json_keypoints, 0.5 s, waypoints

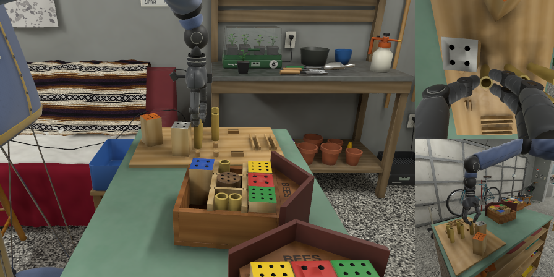R 697 109 950, 0 0 -100, 12 99 0, 16, tips 0 -20 176, 15 17 178, -15 20 178. Base. Camera 719 -958 1319, 1 92 -38, 100 -1 0
{"arm": {"points": [697.1, 108.8, 1069.8, 694.5, 90.9, 949.8, 698.7, 126.8, 949.8], "thumb": [0.0, -20.1, 176.3], "index": [15.2, 16.8, 177.7], "middle": [-15.2, 20.2, 178.3]}, "base": [0.0, 0.0, 0.000]}

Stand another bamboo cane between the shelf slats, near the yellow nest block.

{"arm": {"points": [697.4, 108.8, 1095.6, 695.6, 98.9, 975.6, 698.0, 118.8, 975.6], "thumb": [0.0, -5.5, 169.9], "index": [15.2, 7.1, 173.4], "middle": [-15.2, 6.0, 172.4]}}
